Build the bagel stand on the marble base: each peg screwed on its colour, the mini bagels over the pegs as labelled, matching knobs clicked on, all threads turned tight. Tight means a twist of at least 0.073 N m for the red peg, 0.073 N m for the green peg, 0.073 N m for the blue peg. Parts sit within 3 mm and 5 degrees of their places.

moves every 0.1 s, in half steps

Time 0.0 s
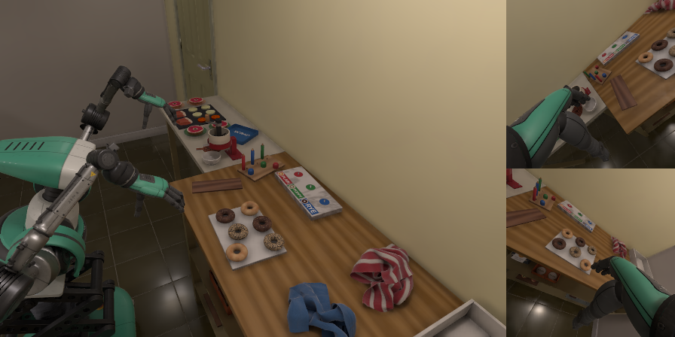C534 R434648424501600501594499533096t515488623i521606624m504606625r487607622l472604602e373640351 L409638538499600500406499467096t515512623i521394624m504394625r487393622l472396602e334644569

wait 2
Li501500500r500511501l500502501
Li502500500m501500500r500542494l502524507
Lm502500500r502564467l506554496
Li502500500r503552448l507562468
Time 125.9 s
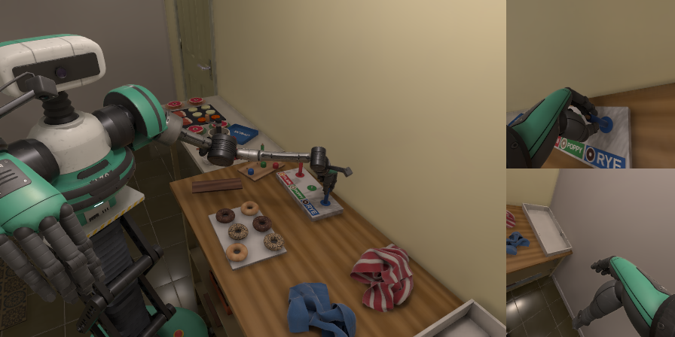C534 R442575317501600500584499446096t515488623i521606624m504606625r487607622l472604602e339550333 L574687494500600500437500422009t515465624i524440626m506441625r490460565l479461558e476641492

L500498500501602502500t501487495l501500497e453518594
L500498500499610503500i499508497r500500497
L502498499499610503500t501486495i499509497m500506497r500500497l501500498
L501498497498606501500t502485494m500507496r500500497l500500498
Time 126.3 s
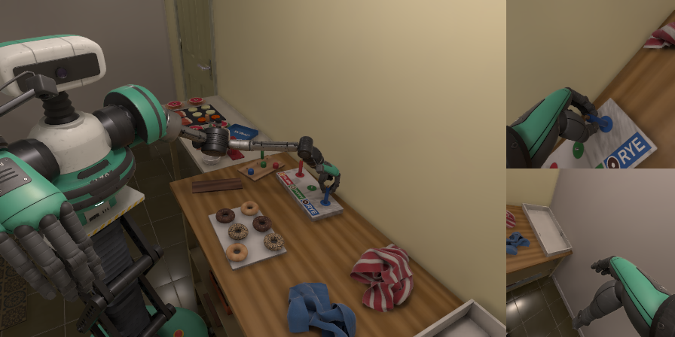C534 R442575318501600500584499446096t515488623i521606624m504606625r487607622l472604602e339550333 L574687494499600501402499480008t515464624i524441625m506442625r490460562l479461556e468642509

L501498497500600500500t502484494i498509497m499508496r500500497l500500498
L502498499500596500500l500500498
L500498500498594501500r500499497l500499498
L500498500498578501500
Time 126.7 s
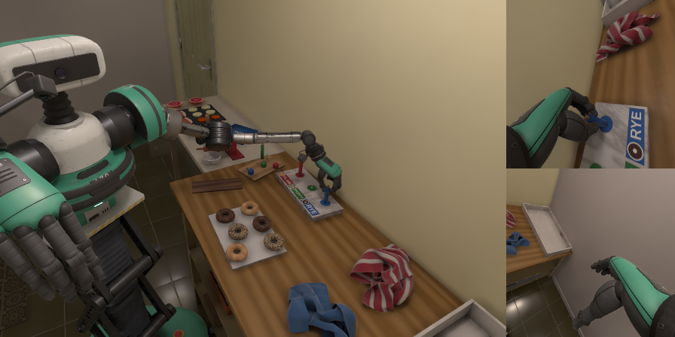C534 R442575317501600500584499446096t515488623i521606624m504606625r487607622l472604602e339550333 L574687494500600500417500555007t516464624i524442625m505443624r491460558l479460553e471636509

L501498497500544500500
L501498497500516500500t501483494m501506498r499499499l500499499
L499498498
hold
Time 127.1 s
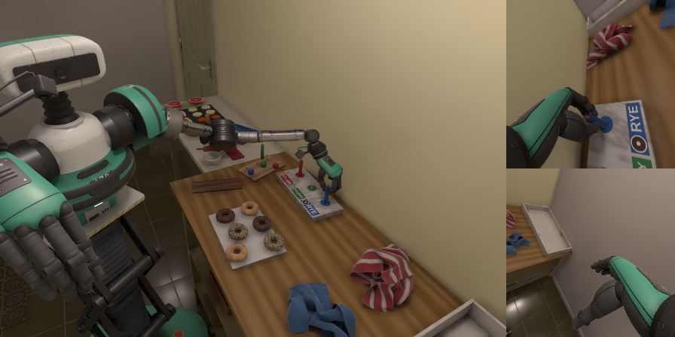C534 R442575317501600500584499446096t515488623i521606624m504606625r487607622l472604602e339550333 L575687494500600500424500565007t516465624i524442625m506443625r490459557l478459552e475633505

Lt501489496i499505498m500504498
Lt500498500i500501500m499501500
L499500496502492499500t500501500i500499500m499500500
L499500498502478499500t500501500i500498500m500498500
L500500500500458500500t500501500i500497500
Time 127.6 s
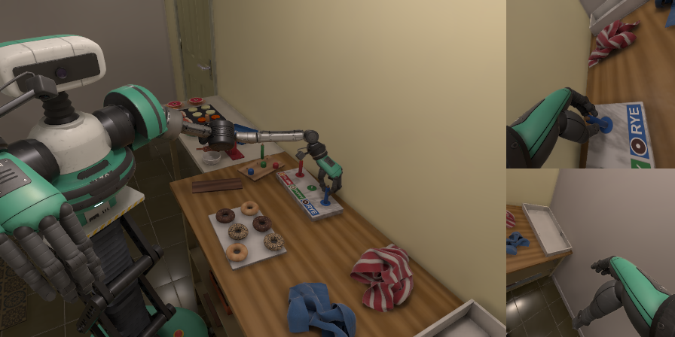C534 R442575317501600500584499446096t515488623i521606624m504606625r487607622l472604602e339550333 L575687494500600500420500560011t515468624i524441625m505442625r490459557l478459552e473635507

L497498499500436500500t501501499i500497500m500497499
L497498497499418498500t501502499i500497500r501500500
L499498496499408498500m500498500
L499498498497406499500t500501500i500499500e496512493
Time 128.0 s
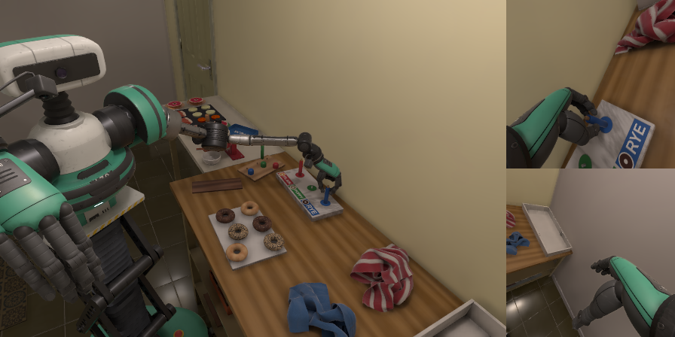C534 R442575317501600500584499446096t515488623i521606624m504606625r487607622l472604602e339550333 L574687494500600501402500518015t516469623i524438625m505439624r490459557l478459552e467639512

L501500497497404499500
L502500499499404498500
L500500500500402500500t500499500
L498500501500402500500r499500501l500501501
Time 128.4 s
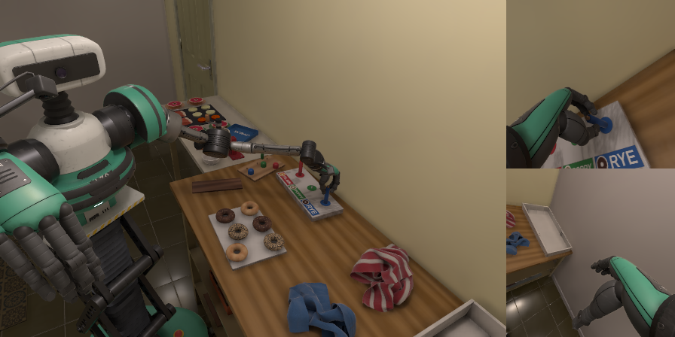C534 R442575317501600500584499446096t515488623i521606624m504606625r487607622l472604602e339550333 L574687494500600500413500451017t516469624i524438625m506438625r491459557l478459552e471642503

L500500500500402500500t500500501i500499500m500499500r500502503l500500503
L499500498501416502500r499501506l500501503
L497498497503450501500t499501500m500498500r500500504
L497498499503482501500t499501500i499499500m500499501r500500503l501502503
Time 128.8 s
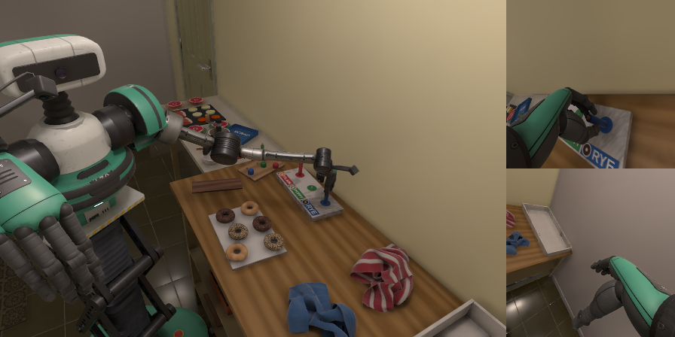C534 R442575317501600500584499446096t515488623i521606624m504606625r487607622l472604602e339550333 L575687494500600499458499409017t516469624i524437625m506437625r490460561l478460555e479636487

Lr500500502l501501503
Lr500500502l501501503
Lr500500502l500500502
Lt500499500m500501500r500500502l500500502
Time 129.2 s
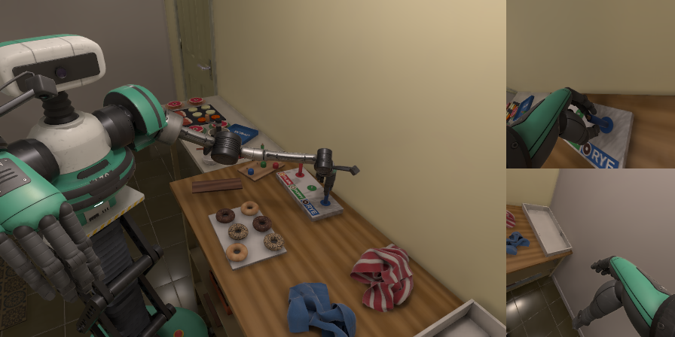C534 R442575317501600500584499446096t515488623i521606624m504606625r487607622l472604602e339550333 L574687494500600500461500408019t515470624i523436625m506436626r490460564l479461558e480636487

Lt500495500i500504500m500505500
L498500501500502500500
L498500501t500495500i500504500m500505500
L498500501500504500500t500499500i501500500m500501500
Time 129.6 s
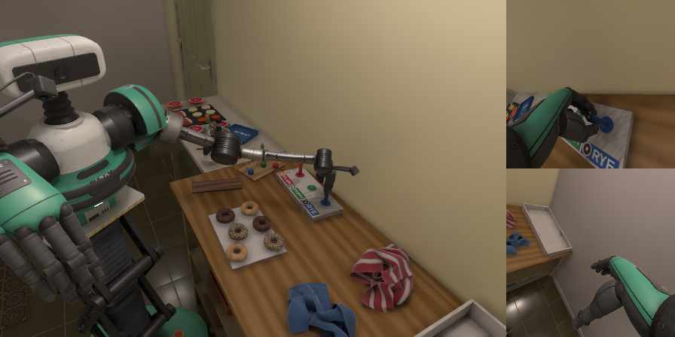C534 R442575317501600500584499446096t515488623i521606624m504606625r487607622l472604602e339550333 L574687494500600500461500408011t515466624i524439625m506441626r490460566l479461559e479636487

L499498498500522500500t500495498i500502499m500502498
L500500500500546500500t501490496i499505498m500505497r500500497l500500498
L500500500499574503500t501488496i498507498m500506497l501500497
L500498500499596503500r500500497e455516593
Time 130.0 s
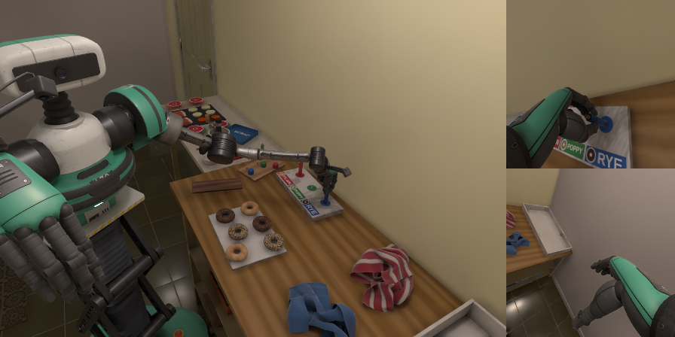C534 R442575317501600500584499446096t515488623i521606624m504606625r487607622l472604602e339550333 L574687494499600500434500425008t515464623i524439625m506442624r490460564l479461558e474641496

L502498499500610500500i499506498r500500497l501499497
L501498497500612500500r500500497
L501498497498606501500t501487496i499507498m500506498l500500498
L501498497498598501500t501485495i499508498m500507497r500500497l500500498
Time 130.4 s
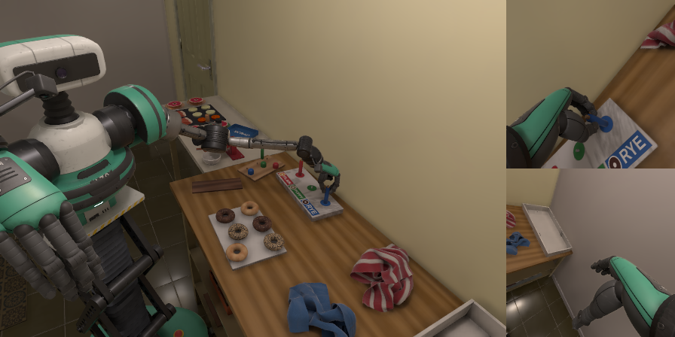C534 R442575318501600500584499446096t515488623i521606624m504606625r487607622l472604602e339550333 L574687494499600501400499493008t515464624i524440625m506442625r490460560l479460555e467639512

L501498497500594500500t502484494l500500498
L502500499501590502500r500499497l500499498
L500500500501586502500l500499498
L499500496500562500500i498507497
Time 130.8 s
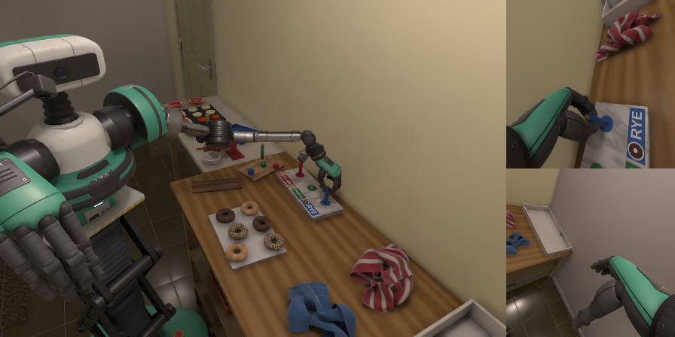C534 R442575317501600500584499446096t515488623i521606624m504606625r487607622l472604602e339550333 L574687494500600501417499555007t515464624i524441625m506443625r491460557l479460552e473634509

Lr499499499l500499499
hold
hold
L499500496t501485495i499506498m500505498r500499500
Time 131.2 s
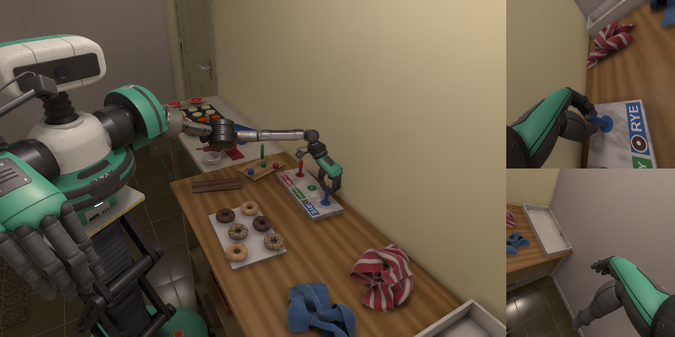C534 R442575318501600500584499446096t515488623i521606624m504606625r487607622l472604602e339550333 L574687494501600500424500565007t515464624i523441625m506443625r490459557l478459551e475633507

L499500496501496502500t500494498i500503499m500502499
L499500496500484500500t500501500i500499500m500499500r500501500
L499500496500466500500t500501500r500501500
L498500494500440500500t501501500i500498500m500498500e463536523
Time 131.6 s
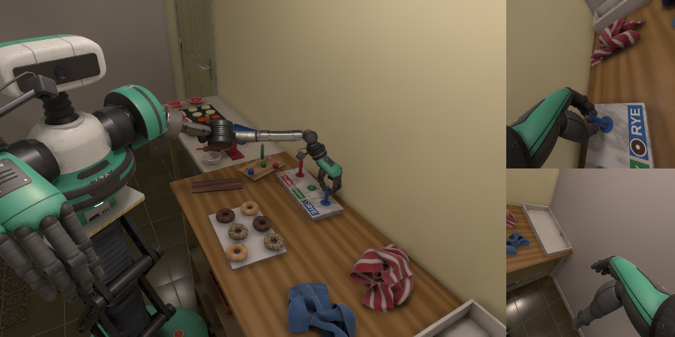C534 R442575317501600500584499446096t515488623i521606624m504606625r487607622l472604602e339550333 L575687494500600500419500559010t515466624i524440625m506442625r490459557l478459551e472634509

L499500496500416500500t501501500i500497500m500498500e462544513
L497498497499402498500t501501500i500498500m500498500
L499498498499398498500i500499500
L500498500501398497500i500501500m500499499
